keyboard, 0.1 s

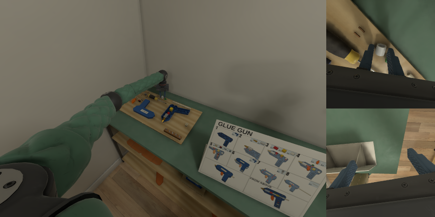R 721 312 271, 0 100 0, 94 0 -34, 110. L -9 648 936, 0 100 0, 100 0 -3, 28. Base. Head 20 40. Camera 1479, 0 65 76, 100 1 0

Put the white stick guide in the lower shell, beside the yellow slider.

-
